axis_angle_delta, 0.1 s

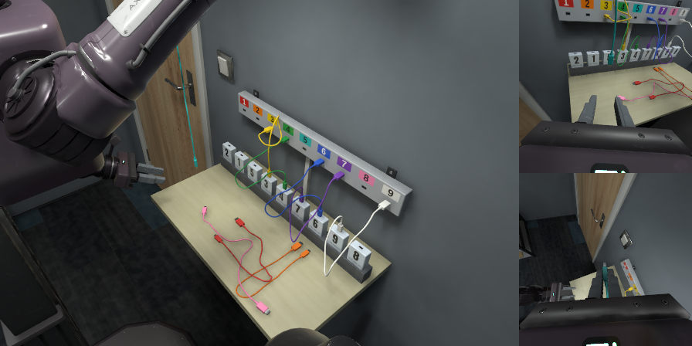R 408 141 553, 40 45 -80, 91 -29 29, 8. L 300 122 121, 84 -33 -44, -36 -93 0, 32. Base. Camera 17 -689 796, 48 60 -63, 78 -63 0

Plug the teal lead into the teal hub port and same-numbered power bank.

right position: 0.0 0.0 0.0; gripper: 0.0
left position: 0.3 -0.2 0.2; rotation: 0.51 0.74 -0.44 0.6
base: 0.0 0.0 0.0
